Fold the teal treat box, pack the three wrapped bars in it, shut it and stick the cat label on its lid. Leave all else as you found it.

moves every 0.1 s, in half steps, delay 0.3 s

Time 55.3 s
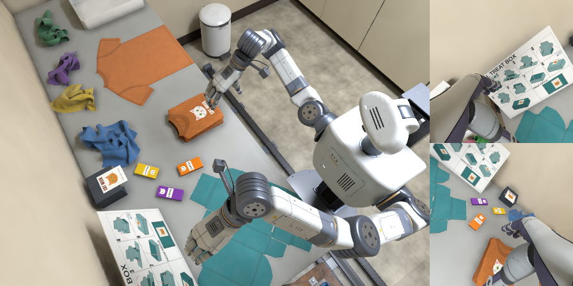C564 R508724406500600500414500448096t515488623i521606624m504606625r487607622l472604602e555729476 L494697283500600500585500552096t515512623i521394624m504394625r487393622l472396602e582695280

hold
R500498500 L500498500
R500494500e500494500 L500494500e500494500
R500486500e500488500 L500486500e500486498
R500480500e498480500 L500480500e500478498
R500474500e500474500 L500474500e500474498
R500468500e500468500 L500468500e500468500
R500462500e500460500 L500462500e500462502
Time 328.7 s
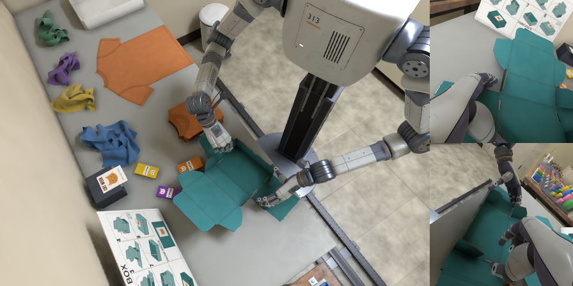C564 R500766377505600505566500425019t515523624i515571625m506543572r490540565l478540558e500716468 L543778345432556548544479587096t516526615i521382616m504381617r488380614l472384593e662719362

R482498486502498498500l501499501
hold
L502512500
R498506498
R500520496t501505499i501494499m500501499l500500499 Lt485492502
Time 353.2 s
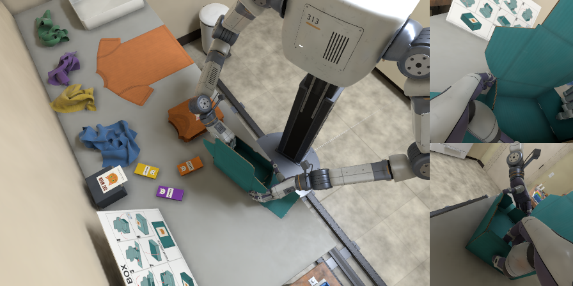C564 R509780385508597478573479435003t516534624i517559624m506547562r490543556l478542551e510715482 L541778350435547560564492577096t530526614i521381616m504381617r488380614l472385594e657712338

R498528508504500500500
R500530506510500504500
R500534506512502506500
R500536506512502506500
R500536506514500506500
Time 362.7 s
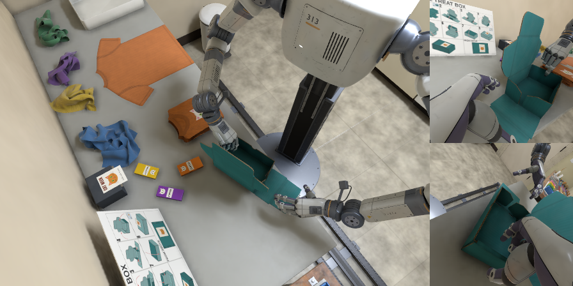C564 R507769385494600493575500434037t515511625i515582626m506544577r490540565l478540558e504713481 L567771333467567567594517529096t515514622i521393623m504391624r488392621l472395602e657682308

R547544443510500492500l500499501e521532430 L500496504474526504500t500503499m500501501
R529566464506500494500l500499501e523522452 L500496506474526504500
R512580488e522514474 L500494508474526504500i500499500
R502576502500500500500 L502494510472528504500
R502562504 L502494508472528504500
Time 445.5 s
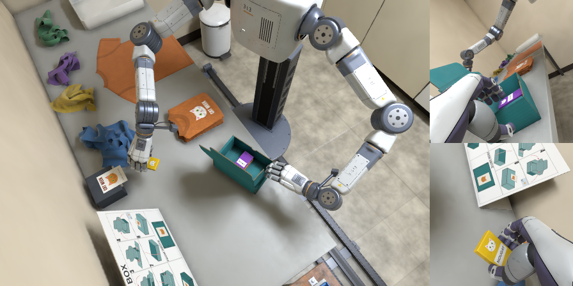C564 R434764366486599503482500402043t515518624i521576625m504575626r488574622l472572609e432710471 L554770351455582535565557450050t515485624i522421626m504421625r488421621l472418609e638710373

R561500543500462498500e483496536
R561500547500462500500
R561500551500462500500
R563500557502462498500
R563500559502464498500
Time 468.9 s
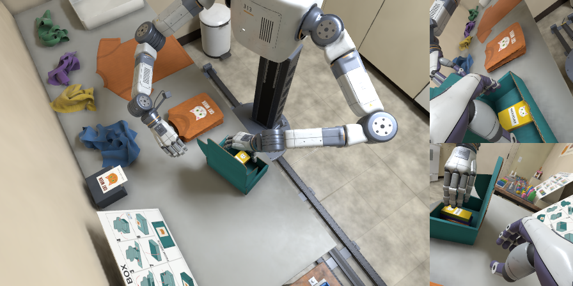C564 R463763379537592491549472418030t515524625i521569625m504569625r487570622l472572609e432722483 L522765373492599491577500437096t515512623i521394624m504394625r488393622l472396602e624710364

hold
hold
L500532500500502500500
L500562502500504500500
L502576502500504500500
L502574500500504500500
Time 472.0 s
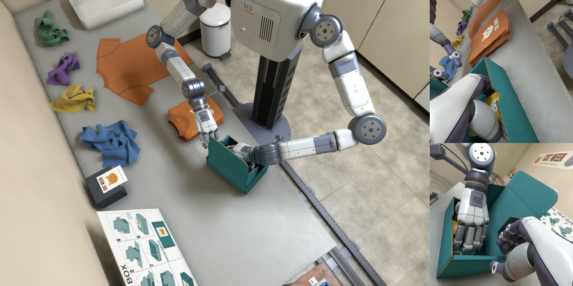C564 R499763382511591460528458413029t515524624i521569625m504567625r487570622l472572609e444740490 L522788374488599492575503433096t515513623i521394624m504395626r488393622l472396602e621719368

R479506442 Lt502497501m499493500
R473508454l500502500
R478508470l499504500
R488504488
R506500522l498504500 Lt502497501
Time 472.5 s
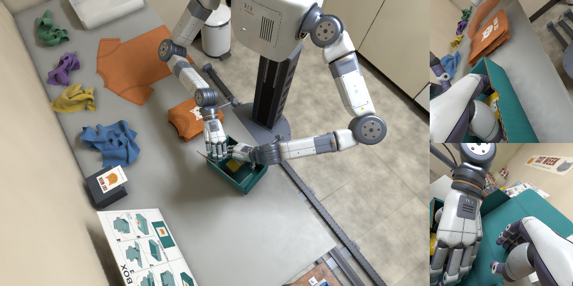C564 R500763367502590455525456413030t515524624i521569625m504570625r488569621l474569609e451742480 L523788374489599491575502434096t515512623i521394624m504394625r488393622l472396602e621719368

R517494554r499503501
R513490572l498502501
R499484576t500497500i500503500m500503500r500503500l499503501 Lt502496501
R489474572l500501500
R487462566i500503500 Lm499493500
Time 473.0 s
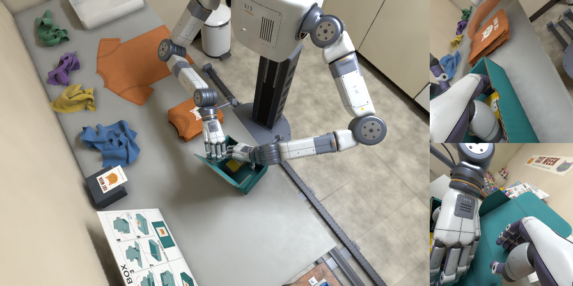C564 R501762373502589455525456414030t515524624i521569625m504570625r487570622l472574609e450744487 L522788374489599491575502433096t515512623i522394624m504394625r488393622l472396602e621719368

R491448556e469478534 Lt503495501
R499440544e474478514
R500458522e484486502 Lm498493500
R498486506e494494500 Lt502496500m498493500
R496502496e498498500
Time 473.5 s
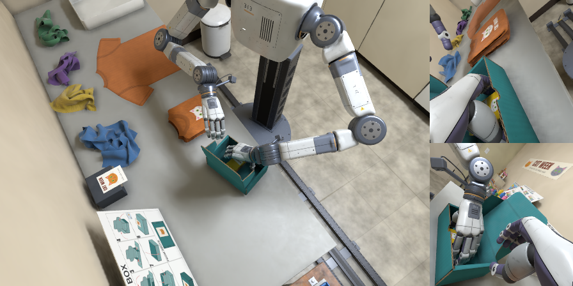C564 R500751392502589455525456414036t515521624i521572625m504573625r487573621l472575609e443740498 L523788374489599491575502433096t515512623i522394624m504394625r488393622l472396602e621719368

hold
Lt503496501i499500500
Lt502495502m500499501
R498502494 L502528502m501501501
R496502492 Lm501503502
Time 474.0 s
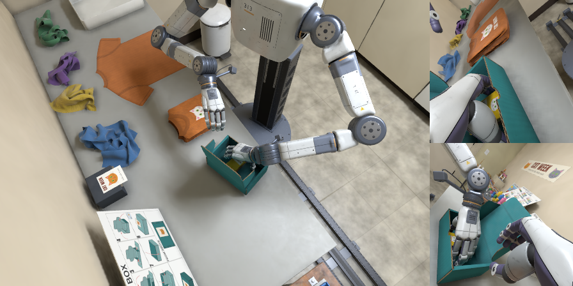C564 R500747394502590456525456413036t515521624i521572625m504573625r487573621l472575609e442740498 L522788373490599491575501434096t515512622i522394624m503388625r488393622l472396602e621719368

R496504492 Lm502504502
Lt502495501m502505502
Lm502506502
Lm502507502
Lm503508502
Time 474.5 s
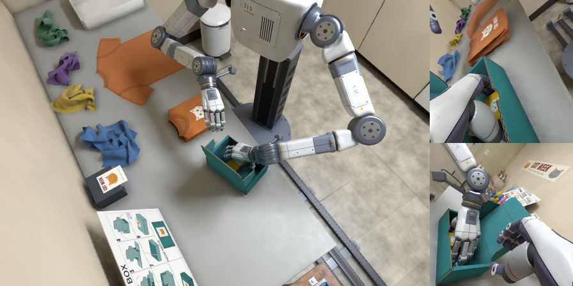C564 R500747393502590456525456413036t515521624i521572625m504573625r487573621l472575609e443740497 L522788374490599491575501434096t515513622i521395624m502388625r488393622l472396602e621719368

Li500501500m503510502
Lm503511502
Li499502500m503512502
Li499504501m503513502
Li499505501m503513502
Lt501494501i499506502m503512502
Li499508502m503511502
Li499509502
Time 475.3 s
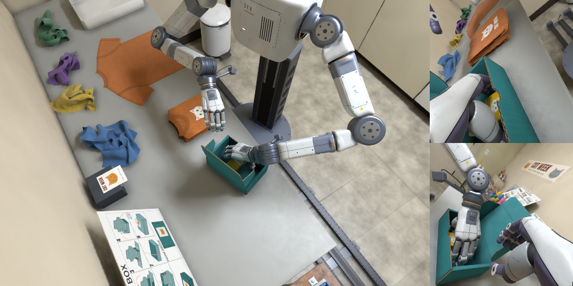C564 R500747393502590456525456413036t515521624i521572625m504573625r487573621l472575609e443740497 L522788374490599491575502434096t516513622i521396624m504394624r488393622l472396602e620720368

Lt501495501i499510503m503509503
Li499511503m502507503
Li499511503m502506503
Lm502505502
Lm502504502
Lt500496501m502503502
Li500508501
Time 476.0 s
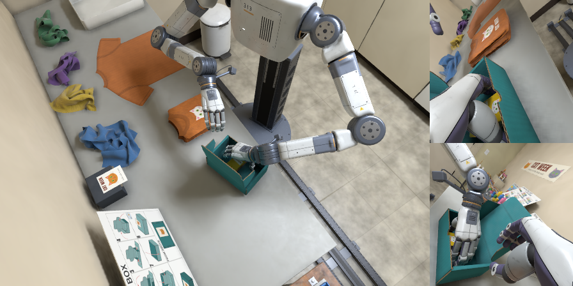C564 R500747393502590456525456413036t515521624i521572625m504573625r487573621l472575609e443740497 L522788374489599491575503434096t516512622i520400626m505397626r488393622l472396602e621720368

Lm501502502
Li501507501m501501502
Li501508502m501500502
Lt500496501i501509502m501500501
Rt501500500 Lm501499501
Rt515506500i500510501m500504501r500501500 Li501507502
Rt541526492i502533496m500521503r499513502l499504500 Lm501498501
Rt550546477i504552486m500555495r498536499l495516497 Li501507501m500498500
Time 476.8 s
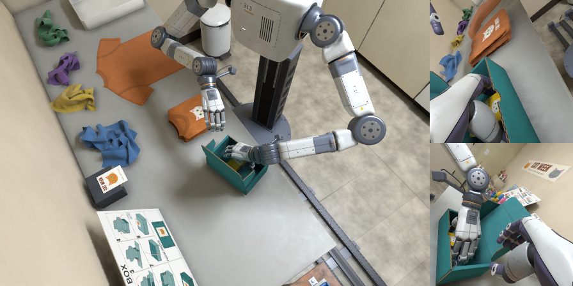C564 R500747393502590456525456413036t515521624i521572625m504573625r487573621l472575609e443740497 L522788374489599492575503434096t515512622i520401626m505397626r488393622l472396602e621719368

Rt534560461i505555474m500569479r496554488l491531490 Li501506501m500497501
Rt504558456i503533480m501552475r496552477l491536482 Li501505500m500497500
Rt488538471i501514488r498529483l494529481 Lt500496501i501505501m500496500
Ri501505495m500508492r499511491l497515487
Rt491505499i501505495r500507493l498507493 Lm500496500
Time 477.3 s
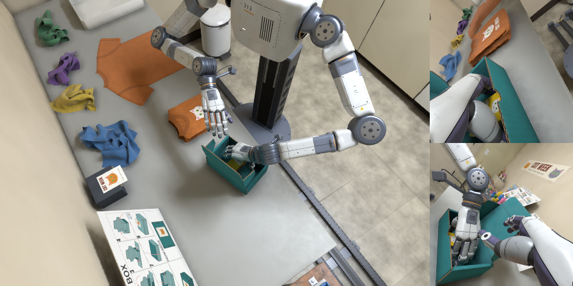C564 R500747393502590456525456413045t572576595i526633607m504638615r484621616l465600603e443740497 L522788374489599491575503434096t515511622i520401626m505396626r488393622l472396602e621719368

Rm500502498 Li502507502
Ri500503496 Lm500495500
Rt499501500
Li502506501
Rt500500499 Lm499494499
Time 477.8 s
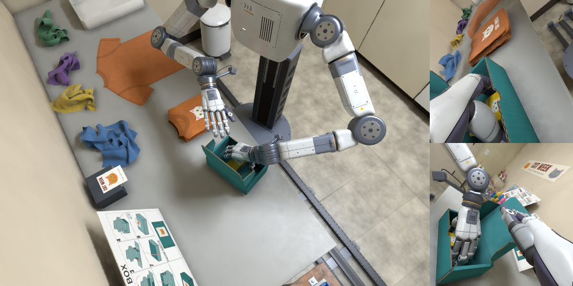C564 R500747393502590456525456413030t556603575i527643598m504653602r483645598l460623585e443740497 L522788374489599491575502434096t515511623i520400626m505395626r488393622l472396602e621719368

hold
Rt499501500 Lm499500499
Rt499501500 Lm500503500
Li502507502
Rt499500500 Lt501497500i502508502m500502501
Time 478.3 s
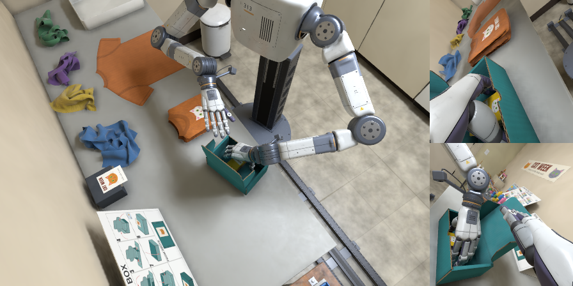C564 R500747393502590456525456413030t557603574i527644597m504653602r483645598l460623585e443740497 L522788374490599492575502434096t515511623i520400626m504390625r488393622l472396602e621719368

Rt501500500
Rt499500500 Li503507501m500501500
Lt501496501
Rt499500500
hold
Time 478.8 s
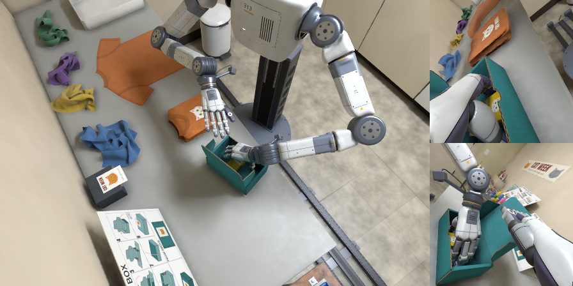C564 R500747393502590456525456413030t556604574i527644597m504653602r483645598l460623585e443740497 L522788374490599492575502434096t515511622i520400626m504393625r488393622l472396602e621719368

Lt500496501i502509502
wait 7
R500498492502502498500
R514482476512512498500 Li503509502
R531466460522522496500
R541456453528526494500
R541454453530526494500
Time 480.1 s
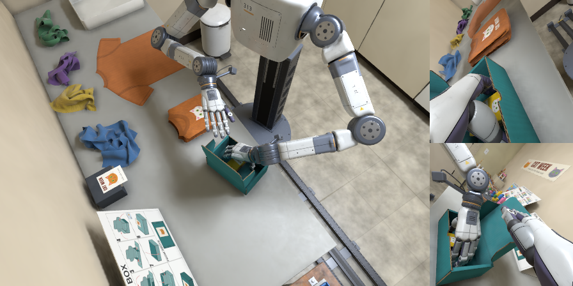C564 R501746392502591459521459411030t555604574i527644597m504653602r483645598l460623585e444740492 L522788374490599492575502434096t515511622i521400626m504394625r488393622l472396602e621719368

R539454455528526496500
R535456453528526496500e546446379
R517458442528524496500e520418392
R491466428526518496500e499402414
R461482421520510498500e479408448
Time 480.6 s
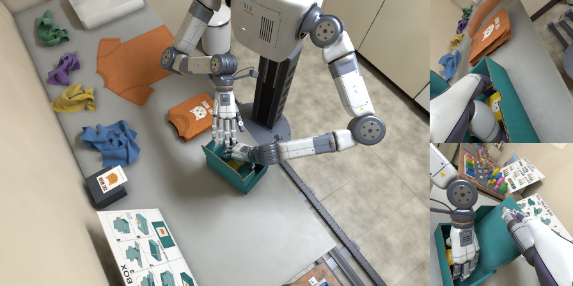C564 R512733381499599483497483401030t555604574i527644597m504653602r483645598l460623585e458734458 L522788374490599492575502434096t515511622i521400626m504394625r488393622l472396602e621720368

R445500427514504498500e476438478 Li502510502
R465522463504500498500
R498536500496500500500
R528534528490500502500
R537526539484500502500i500499501
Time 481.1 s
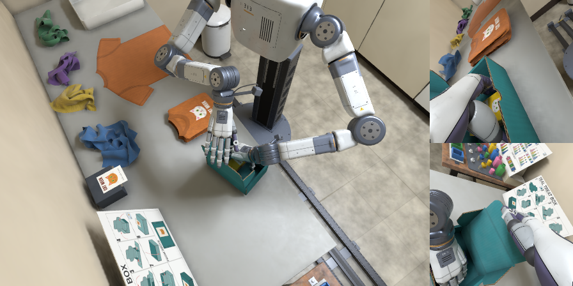C564 R505730366500600500487500401030t555604574i527644596m504653602r483645598l460623585e456716446 L522788374490599492575502434096t516511622i521400626m504394625r488393622l472396602e621719368

R526538526476500502500 Lt499496501
R512554508470500504500
R500562494470500504500i501498502
R492568486474498504500
R488574482480498504500i502496505e493536544
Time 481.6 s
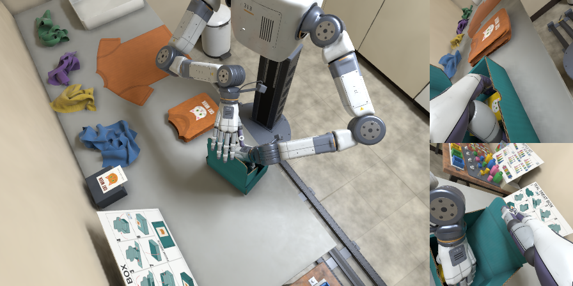C564 R512738372498598479487479403031t555604574i526646593m504653602r483645598l460623585e455727454 L522788374490599492575502434096t515511622i521400626m504394625r488393622l472396602e621719368

R486580480486500504500i502493508r500501499e499532536
R484590478494502502500i501492510m500498502e505532534 Lt501496501
R482598478496502500500i501491510m500498503r499499501e510534532
R484572478494500500500i500493507 Li504509502
R488562484496500500500i499495504
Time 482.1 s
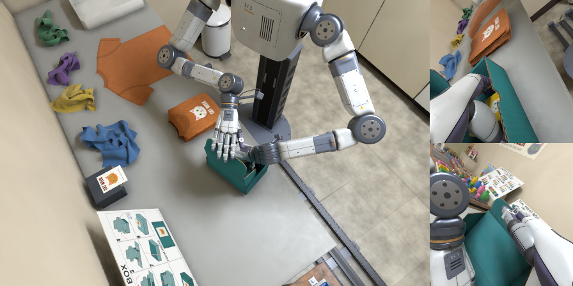C564 R510751368494589454489454412032t555604574i528647592m505654601r483647596l460624584e454736465 L522788374489599492575503434096t514511622i520401626m504394625r488393622l472396602e621720368

R490558486496500500500i499499500
R490556486496500502500i499500498r500501498 Li503509502
R492542490i499502496m500501499l500501499
R496518496i499503494m500501499l500501499
R500472504512502496500i499504495m500500499e486478482 Li503508502
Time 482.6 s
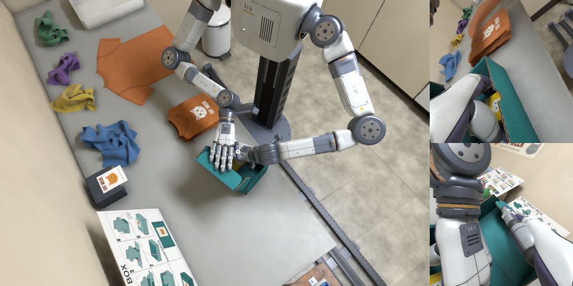C564 R508765363493584447490446416028t555604574i528640602m504654601r482646596l460624585e457743471 L522788374490599492575502434096t515511622i521400626m504394625r488393622l472396602e621720368

R502430508520502494500i500503496e477458462
R498412504528500494500i500501499e477444448
R494414498534498495500m500501498r499500498e481436440
R488416492536500497500m500501498r500503496
R486422490538500497500m500502497r500503496 Li503507501
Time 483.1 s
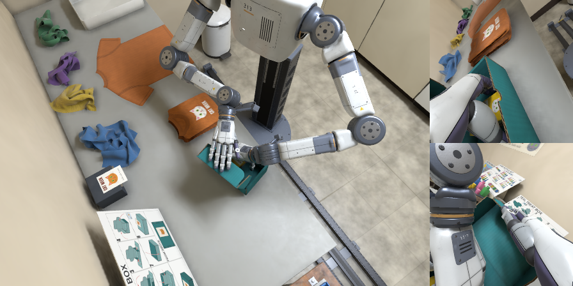C564 R508754365495590456488456411029t555604574i527644596m504652604r483643600l460624583e454736465 L522788374490599492575502434096t515511622i521401626m504394625r488393622l472396602e621720368

R484426488538500495500
R484432488534500495500m500503496
R490458490522498496500 Li503508502
R496488494
Li502508502
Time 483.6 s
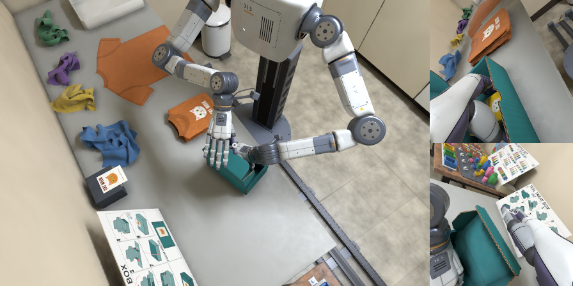C564 R505733365498599488487488402028t555604574i527643597m504651605r483643600l460624584e453718449 L522788374490599492575502434096t515511622i521400626m504394625r488393622l472396602e621720368

hold
Li502508502
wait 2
R498504496
hold
Li502507501
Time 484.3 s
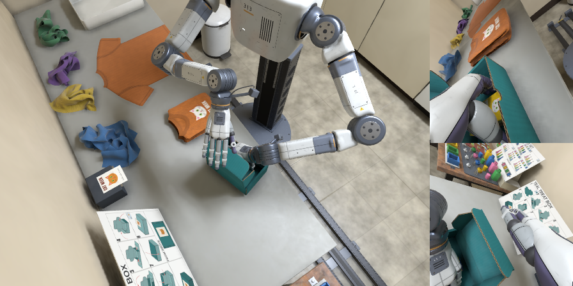C564 R504731365499600491488491401028t555604574i527643597m504651605r483643600l460624584e453717448 L522788374490599492575502434096t515511622i521400626m504394625r488393622l472396602e621720368

hold
Li503506501
hold
Li502508502
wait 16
Rt509494503i499496504m500501498 Lt501496501
Rt522470519i497486515m500493506r500499500l501499501
Rt516441537i496478520m500479514r502487511l503494507 Li502508502
Rt483418545i496470521m499467516r503477516l507489512
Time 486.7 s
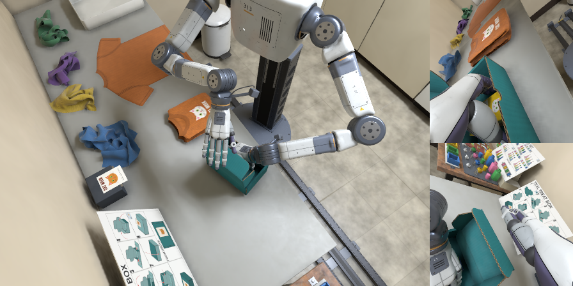C564 R504731365499600491488491401028t556604574i527643597m504651605r483643600l460624584e453717448 L522788374490599492575502434096t515511622i521400626m504394625r488393622l472396602e621720368

Rt445415532m499468511r504474515l509488512
Rt445442513i499487506m500482504r503482509l508487511
Rt469470499m500490500r502487505
Rt487488497l502495504 Li503507501
Rt494496499m500498500r500496501l501498502
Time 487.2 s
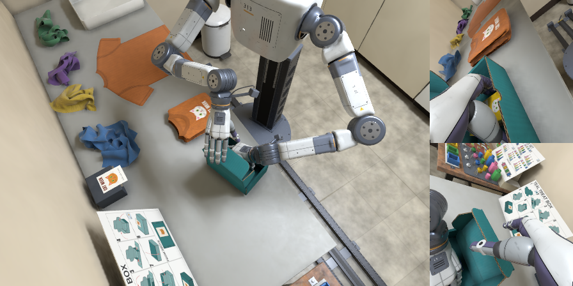C564 R504731365499600491488491401088t539507626i522608623m504613625r487617618l468612596e453717448 L522788374490599492575502434096t515511623i521400626m504394625r488393622l472396602e621720368

Rt496498499 Li503506501
Li502507502
R496504482504502498500 L506522500i502508502
R495502456512504492500 L508504502
R493500436520506488500e531466458 L506472502t500494502i501505501m500505500r500505500l500503502
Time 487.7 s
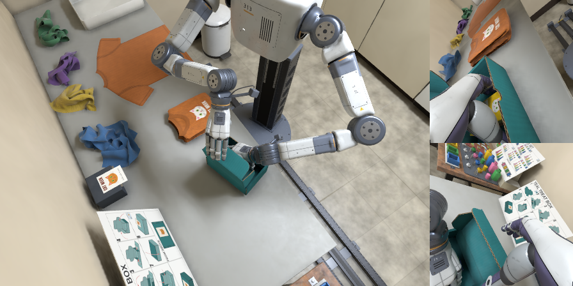C564 R504731365499600491488491401096t516488623i521605624m504607625r488607622l472604603e453717448 L522788374490599492575502434096t516511623i521400626m504394625r488393622l472396602e621720368

R495498432522506486500e531446452 L504428500t499497502i500501500
R497496434522508486500e527430454 L504398494500502500500t499488501i499506498m500512500r500511500l500509505
R495496438520508488500e531424454 L512398490506502504500t500488500m500512500r500511500l500509504
R495498448516506490500e531438464 L526422476514502510500t500491499i500508499m500512500r500511500l500509504
R496500472e516468482 L543462457522502516500t500492499i500510500m500512500r500511500l500508503
